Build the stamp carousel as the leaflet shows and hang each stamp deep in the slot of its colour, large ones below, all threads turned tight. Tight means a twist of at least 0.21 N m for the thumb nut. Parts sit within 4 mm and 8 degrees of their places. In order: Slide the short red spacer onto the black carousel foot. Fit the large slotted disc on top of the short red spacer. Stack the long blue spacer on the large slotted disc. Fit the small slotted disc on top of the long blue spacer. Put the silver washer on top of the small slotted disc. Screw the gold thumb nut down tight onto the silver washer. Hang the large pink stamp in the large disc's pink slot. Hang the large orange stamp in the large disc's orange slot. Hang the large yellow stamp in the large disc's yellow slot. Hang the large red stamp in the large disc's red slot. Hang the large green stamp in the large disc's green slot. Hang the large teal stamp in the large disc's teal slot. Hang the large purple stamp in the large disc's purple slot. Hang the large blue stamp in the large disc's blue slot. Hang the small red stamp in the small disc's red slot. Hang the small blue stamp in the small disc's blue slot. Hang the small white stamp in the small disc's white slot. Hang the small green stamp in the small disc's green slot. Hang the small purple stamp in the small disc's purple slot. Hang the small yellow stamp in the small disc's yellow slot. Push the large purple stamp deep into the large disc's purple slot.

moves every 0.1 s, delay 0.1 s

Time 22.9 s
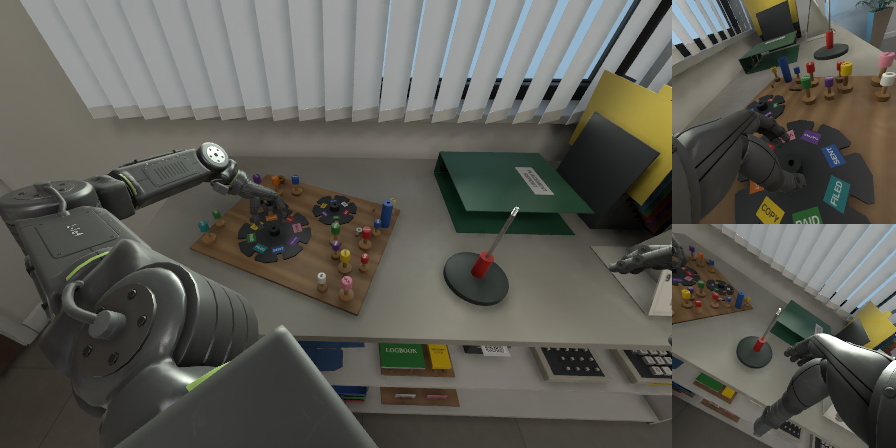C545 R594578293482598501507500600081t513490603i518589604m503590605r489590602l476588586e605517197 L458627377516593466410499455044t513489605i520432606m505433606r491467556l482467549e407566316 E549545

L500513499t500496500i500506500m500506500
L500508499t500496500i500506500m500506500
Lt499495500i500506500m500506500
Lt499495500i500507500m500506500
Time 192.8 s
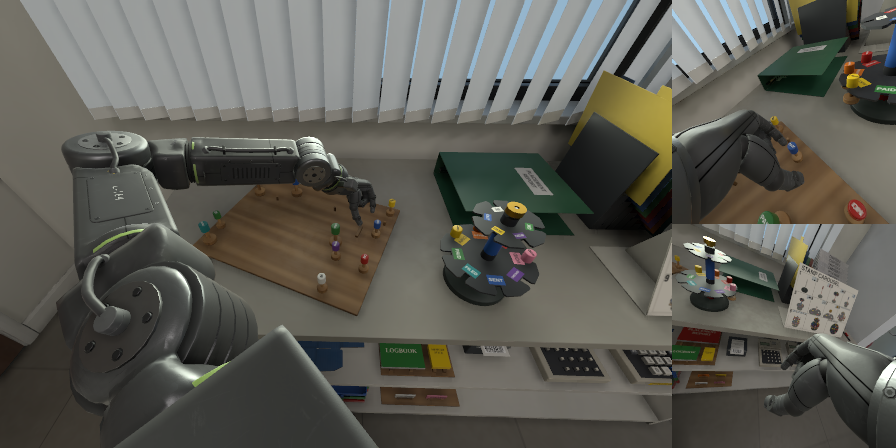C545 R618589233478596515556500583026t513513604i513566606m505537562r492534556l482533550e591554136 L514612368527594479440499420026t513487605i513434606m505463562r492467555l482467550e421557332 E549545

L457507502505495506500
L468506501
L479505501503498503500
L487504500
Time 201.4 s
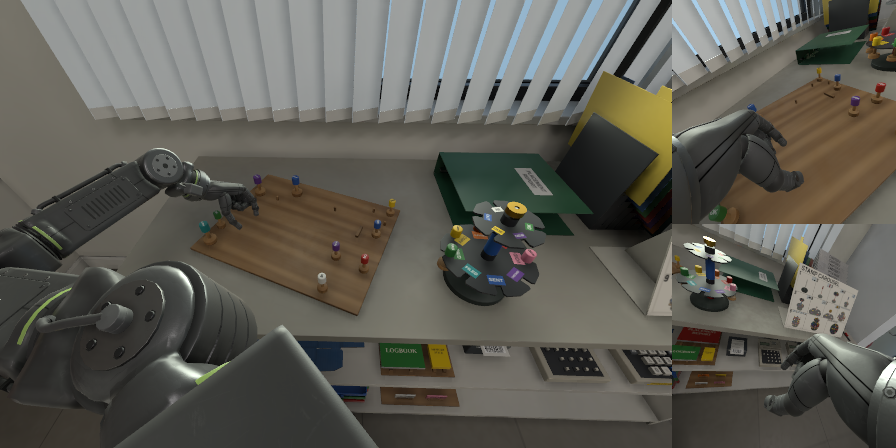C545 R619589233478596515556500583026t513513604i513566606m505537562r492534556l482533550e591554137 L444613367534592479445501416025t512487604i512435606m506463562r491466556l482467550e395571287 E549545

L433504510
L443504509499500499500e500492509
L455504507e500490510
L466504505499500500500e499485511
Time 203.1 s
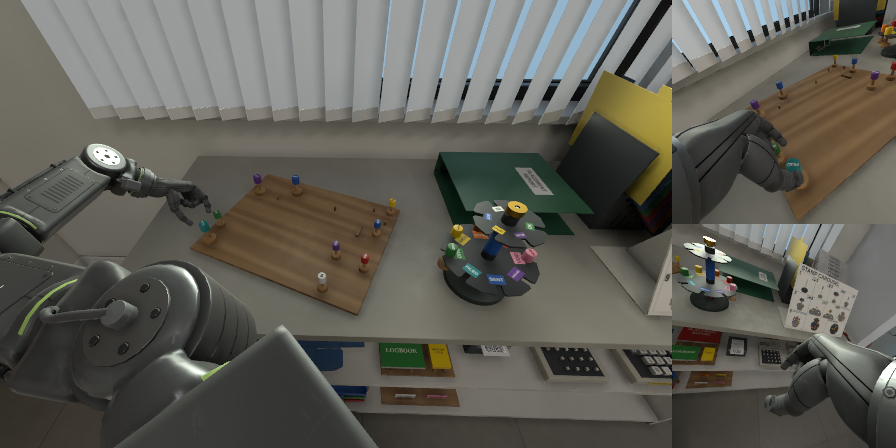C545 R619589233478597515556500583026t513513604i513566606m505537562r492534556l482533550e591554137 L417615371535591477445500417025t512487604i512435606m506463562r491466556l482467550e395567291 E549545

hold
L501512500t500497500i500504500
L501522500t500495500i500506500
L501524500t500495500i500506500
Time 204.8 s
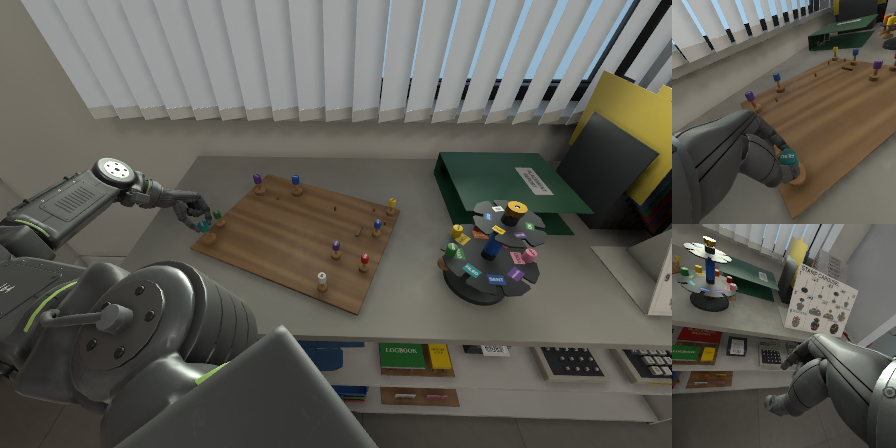C545 R619589233478597515556500583026t513513604i513566606m505537562r492534556l482533550e591554137 L417623371535591477445500417010t512478604i513449605m506463559r491466553l482467547e396570292 E549545

L520481501500498500500i501507498m500500498r500499498l500499499
L538480503500497500500
L553484504500497500500
L565490505500497500500
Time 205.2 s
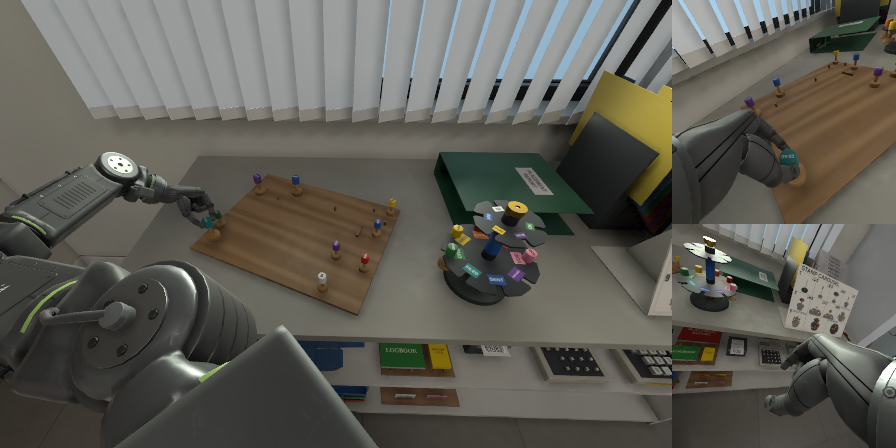C545 R619589233478597515556500583026t513513604i513566606m505537562r492534556l482533550e591554137 L422619372535591477446499416010t512478604i513449606m506463556r492466550l482466546e395568291 E549545

L570493505501497499500
L572495506501497499500
L572496505500497499500
L572497504500497499500
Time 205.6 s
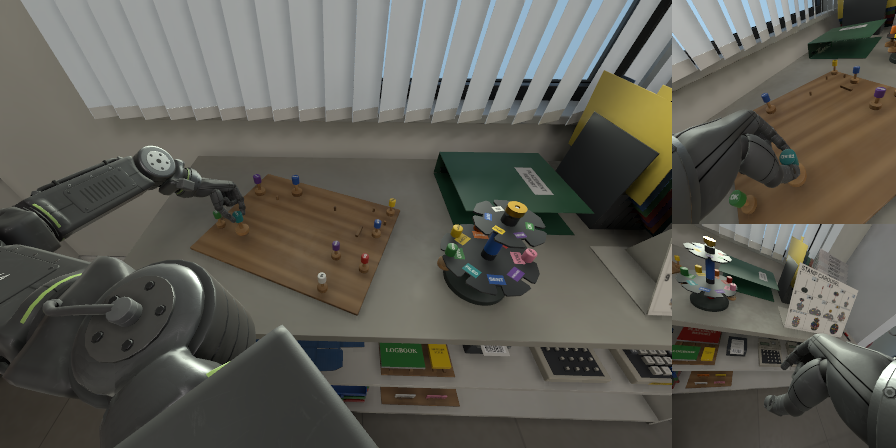C545 R619589233478597515556500583026t513513604i513566606m505537562r492534556l482533550e591554137 L442616374536591478449499414010t512478604i513449606m506463556r492466550l482466546e395564294 E549545

L572497503500497499500
L572497501501496499500
L572497498e517486536
L572497493500497499500e518489535
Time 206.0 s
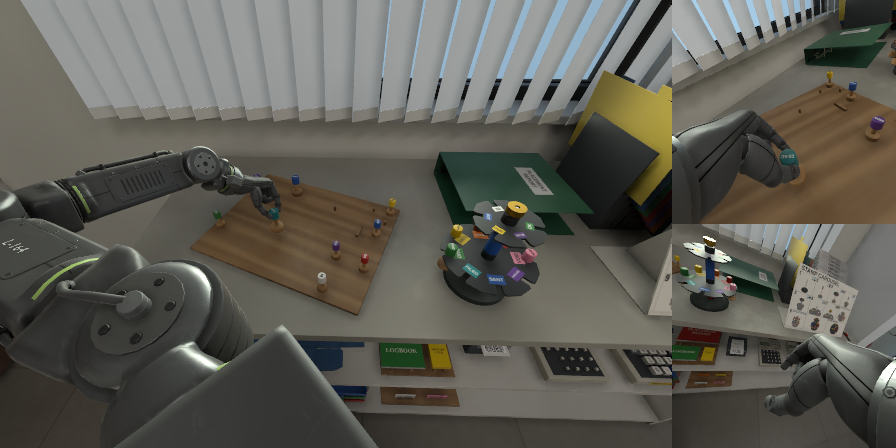C545 R619589233478597515556500583026t513513604i513566606m505537562r492534556l482533550e591554137 L464615375536591479452499412010t512478604i513449606m506463556r492466550l482466546e398559303 E549545

L572497489500497499500e520492535
L570497484500496499500e521495533
L570496480e524501533
L568496475501496499500
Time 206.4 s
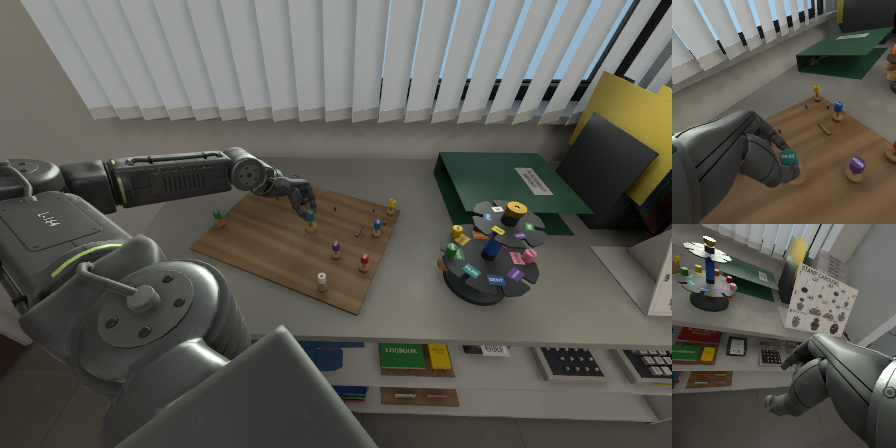C545 R619589233478597515556500583026t513513604i513566606m505537562r492534556l482533550e591554137 L486615373537591481455499411010t512478604i513449606m506463556r492466550l482466546e404556314 E549545

L566496472
L564496468501496499500
L562496464500496499500
L559496460500496499500t502492498r500499499l500500499
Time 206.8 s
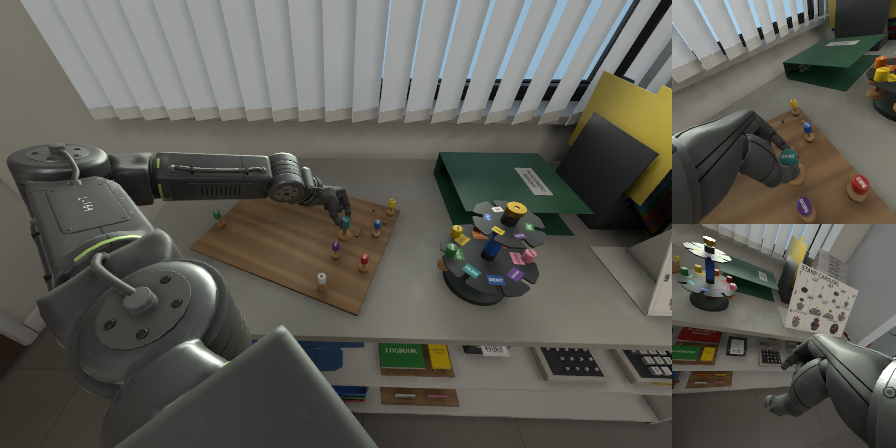C545 R618589233478597515556500583026t513513604i513566606m505537562r492534556l482533550e591554137 L507614365538591482458500409010t512478604i513449606m506463556r492466550l482466546e412557324 E549545

L557496457500496499500
L555497454
L554497453500497499500
L553497452500497499500e564498533
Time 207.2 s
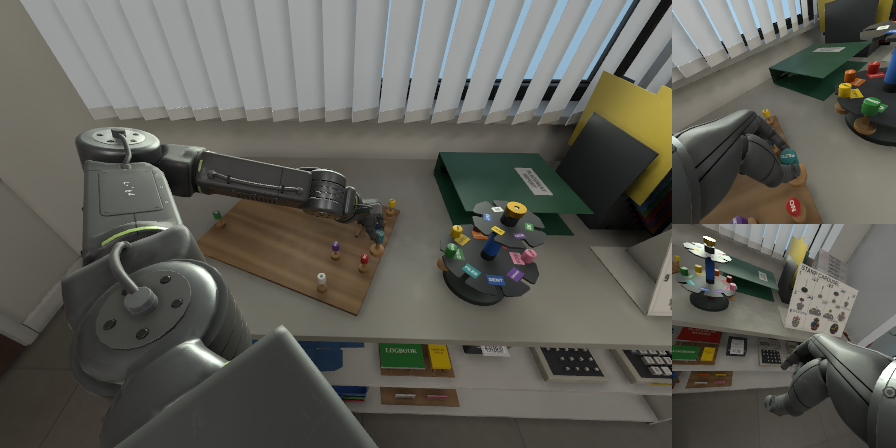C545 R618589233478597515556500583026t513513604i513566606m505537562r492534556l482533550e591554136 L525614353538591484462500408009t513478604i513449606m506463556r492465549l482466545e425557335 E549545

L553497451500496499500e570499530
L553497451e578501525
L552498452500497500500e579503520
L546498458500497500500e573504513
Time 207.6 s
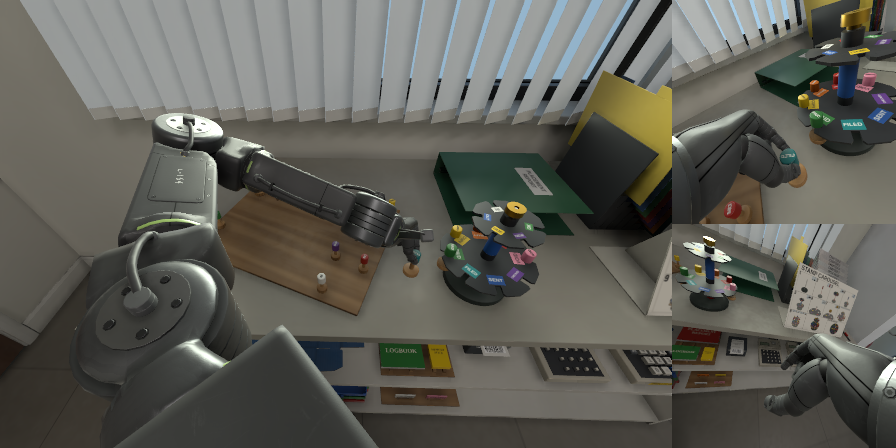C545 R618589233478597515556500583026t513513604i513566606m505537562r492534556l482533550e590554136 L542613338539591485465500406009t513478604i513449606m506463556r492465549l482466545e445557345 E549545

L539498466e562503507
L527499476t499493499e544501503
L518500485500499499500
L510500493
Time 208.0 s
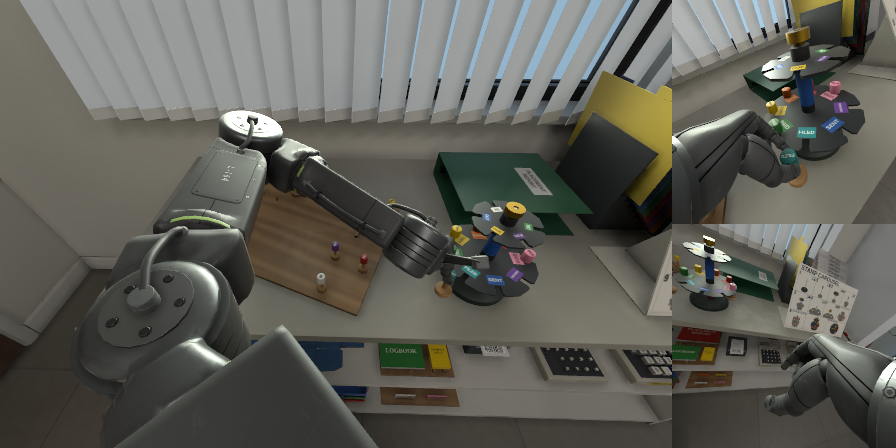C545 R618589233478596515556500583026t513513604i513566606m505537562r492534556l482533550e590554136 L555613327539591486468500405010t513478604i513449606m506463556r492465549l482466545e466558348 E549545

L504500497
hold
hold
hold
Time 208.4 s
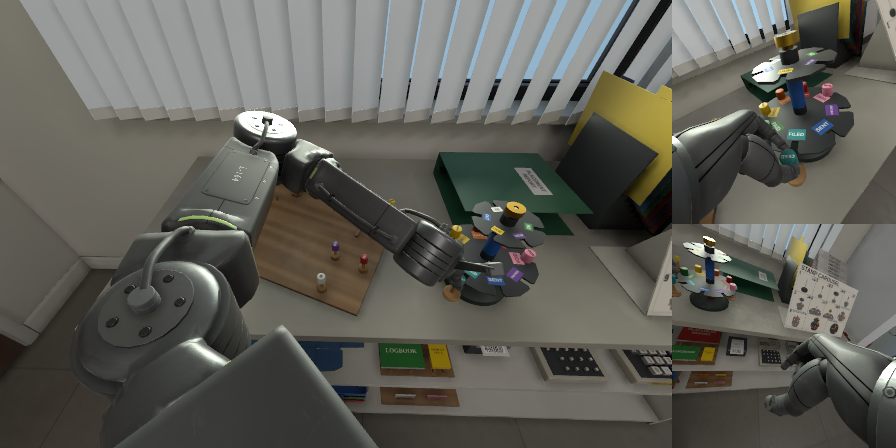C545 R618589233478596515556500583026t513513604i513566606m505537562r492534556l482533550e590554136 L558613325540591487468500405010t512478605i513449606m506463556r492465549l482466545e470558348 E549545

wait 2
L498499500
hold
Lt501492498
hold
L499500500
hold
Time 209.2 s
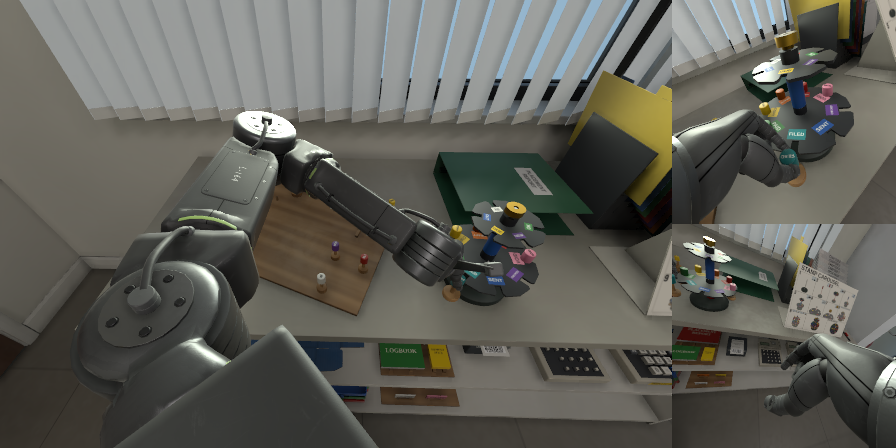C545 R618589233478596515556500583026t513513604i513566606m505537562r492534556l482533550e590554136 L557613325540591486468500405010t512478605i513449606m506463556r492465549l482466545e469558348 E549545

hold
L506499506499500500500
L512499512497500500500
L516499515
L516500515
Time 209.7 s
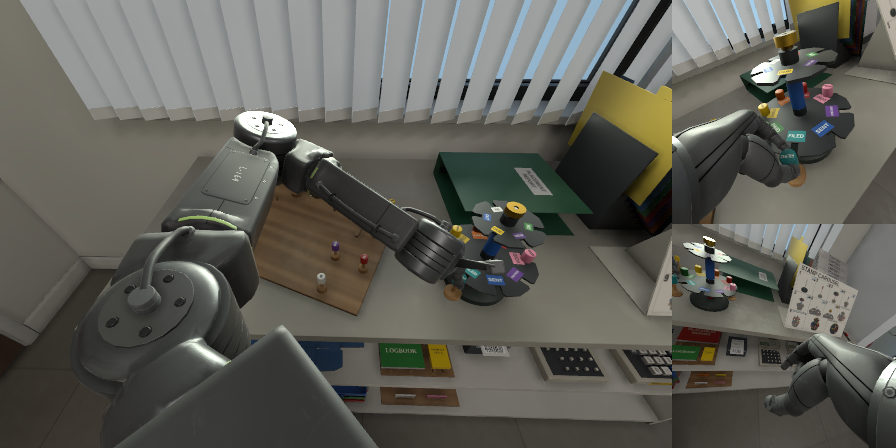C545 R618589233478596515556500583026t513513604i513566606m505537562r492534556l482533550e590554136 L559613327540590486468499405010t512478604i513449606m506463556r492465549l482466545e470558348 E549545

L512501511
L508502507
L504502504
hold
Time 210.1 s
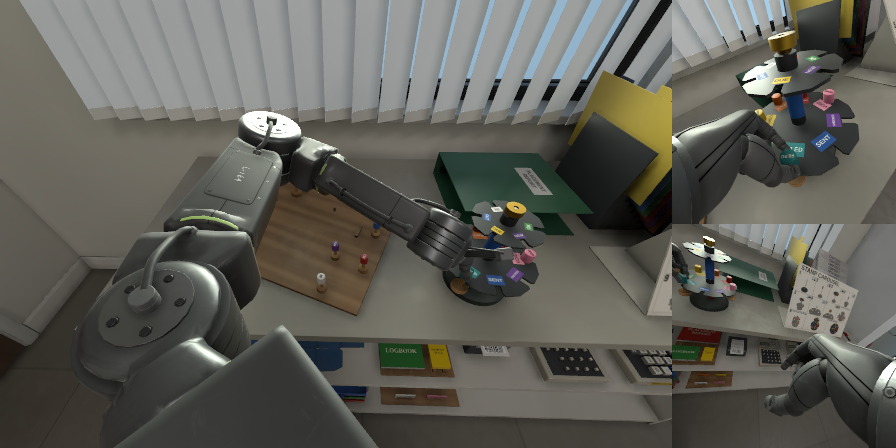C545 R618589233478596515556500583026t513513604i513566606m505537562r492534556l482533550e590554136 L563613330540590484468497405010t512478604i513449606m506463556r492465549l482466545e472558348 E549545

hold
L499500500
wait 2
L499499500t501496499i501504499
Lt500499500i500501500
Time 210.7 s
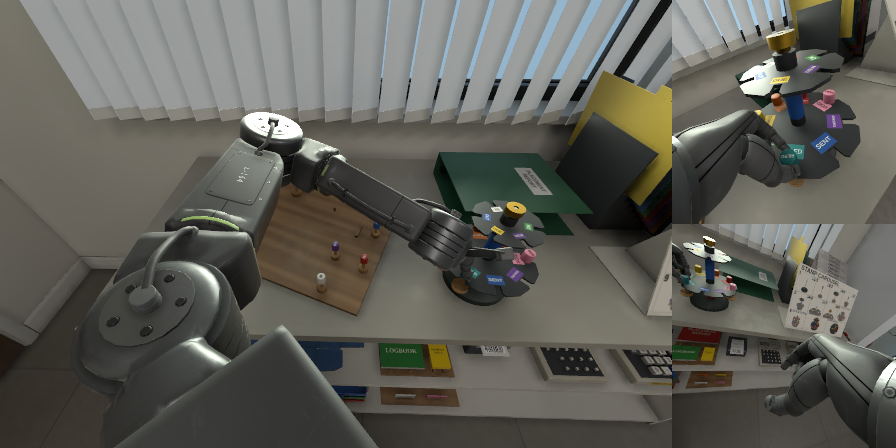C545 R618589233478596515556500583026t513513604i513566606m505537562r492534556l482533550e590554136 L564614331540590484468497405010t512478604i513449606m506463556r492465549l482466545e472559348 E549545

L499498500t500501500i500499500
Lt500502500i500498500
L499497500t500502500i500498500
L497496500t500503500i500497500
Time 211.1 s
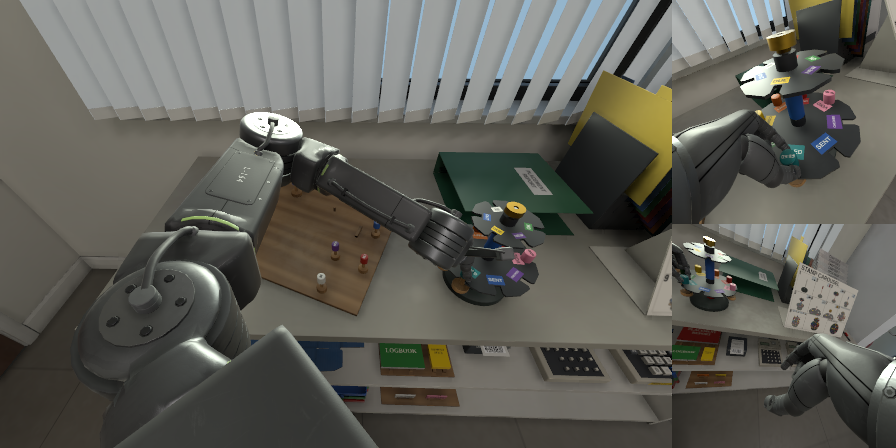C545 R618589233478596515556500583026t513513604i513566606m505537562r492534556l482533550e590554136 L564614331540590484468497405012t512480605i513447606m506463556r492465549l482466545e472558348 E549545

L490489503503504502500t500507500i499490500m500500502r500500502l500500501
L479480506506508504500t500508500i499488500m500501503r500500503l500500502e479485501
L466470511508511506500t500505500m500501503l500500503e462479499
L456463517509512507500m499500504
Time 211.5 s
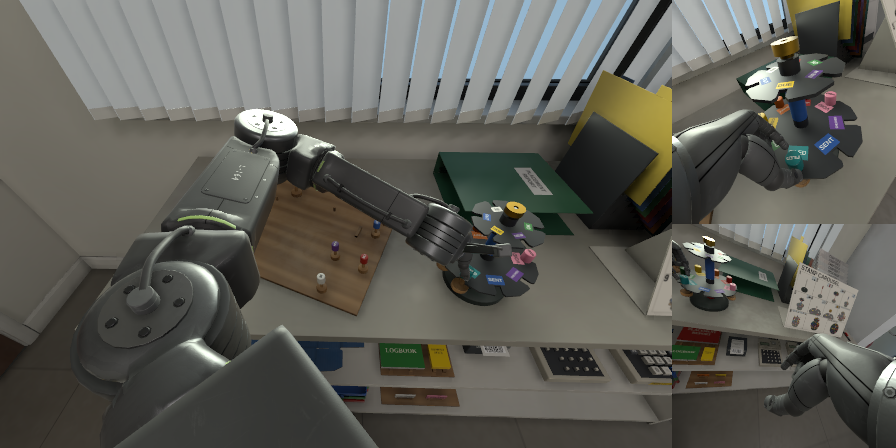C545 R618589233478596515556500583026t513513604i513566606m505537562r492534556l482533550e590554136 L562611332538591485465499406022t512486605i512438606m506463558r492465551l481466546e469557348 E549545

L448468525509513508500r500500502
L442478532509513509500m500500503l500500501
L440489538509513509500t500499500
L439496541509513508500m500500501r500500501l501500501
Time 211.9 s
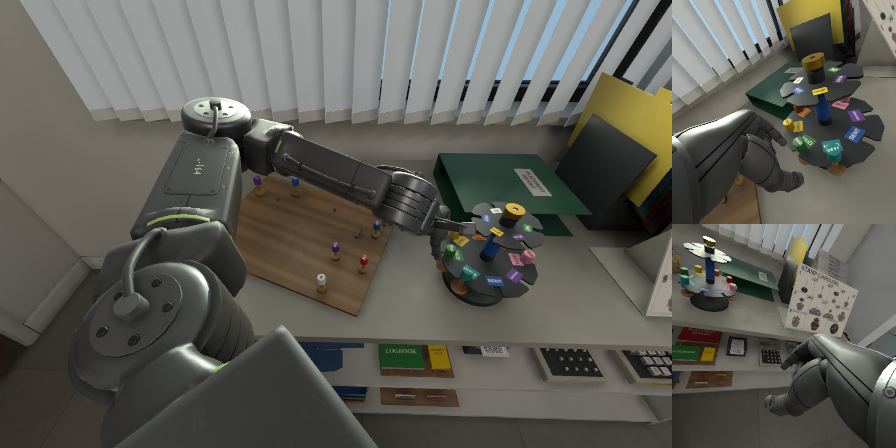C545 R618590233478596515556500583026t513513604i513566606m505537562r492534556l482533550e590554136 L547602339529595490453505412026t512488605i512434606m505464561r492465553l481466548e452552347 E549545

L439501543509513508500r500501501
L439504544510513508500
L440506544510513508500e445513466
L440507545510513508500i500501500r500501501l500501501e452513465
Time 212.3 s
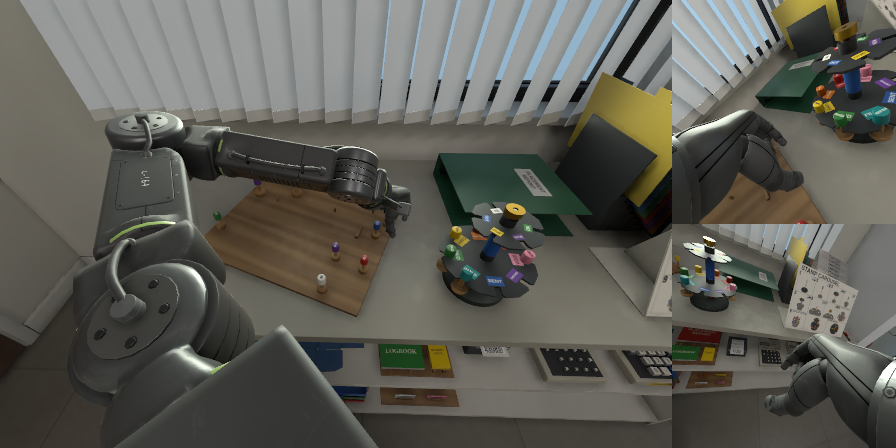C545 R618590233478596515556500583026t513513604i513566606m505537562r492534556l482533550e590554136 L529602352520598495441508420026t512487605i512434606m505464562r492465554l482466549e430555338 E549545

L440508545510513508500e459512467
L441508545510513508500e465511469
L441508544510513508500
L441508544510513508500
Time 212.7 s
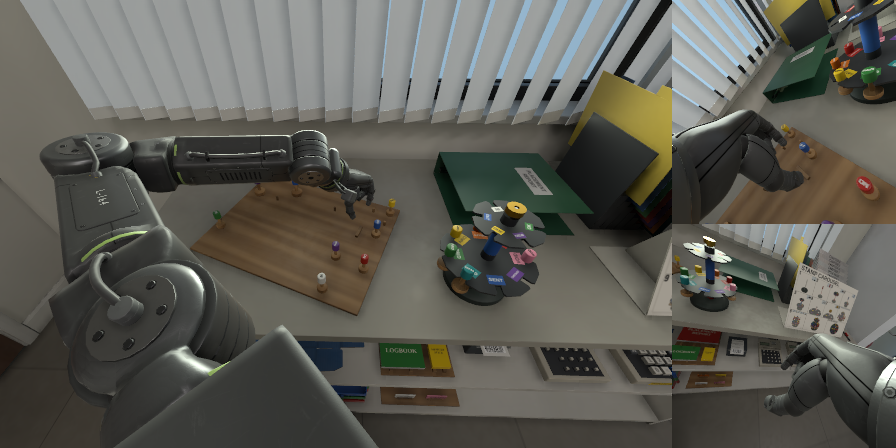C545 R618589233478596515556500583026t513513604i513566606m505537562r492534556l482533550e591554136 L510604366512599503429510430025t512487605i512434606m505464562r492466555l482467550e416557328 E549545

L440508544510513508500
L440508544510513508500
L440508544510513508500e489504486
L440508544510513508500e493504491
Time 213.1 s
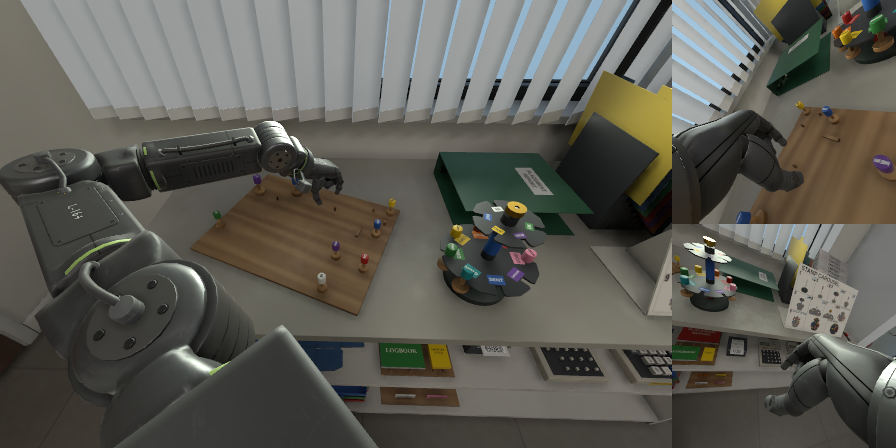C545 R618589233478596515556500583026t513513604i513566606m505537562r492534556l482533550e591554137 L492606380504599512419511442025t512487605i512434606m505464562r492466555l482467550e409558321 E549545

L440508545510513509500e496506494
L440508544510513509500
L440508544511513508500
L440508544511513508500
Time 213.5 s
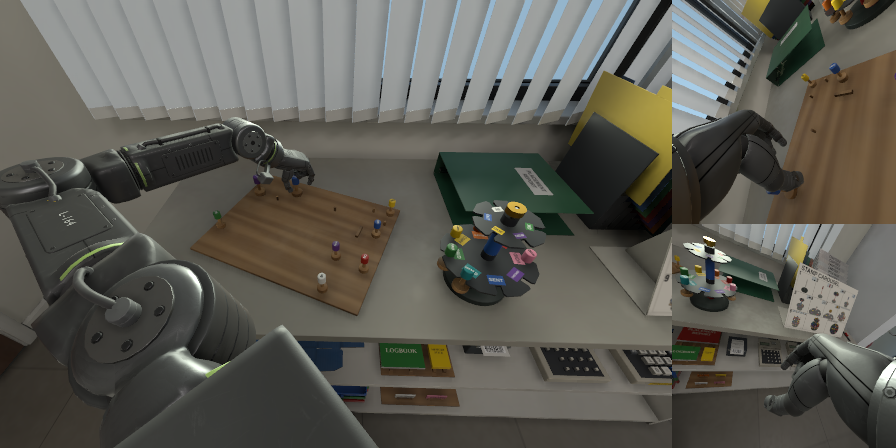C545 R619589233478596515556500583026t513513604i513566606m505537562r492534556l482533550e591554137 L474609394498598521411508455025t512487605i512434606m505464562r492466555l482467550e408560318 E549545

L440508544511513508500
L442508543510513509500
L447508539509512508500
L454508533508510507500
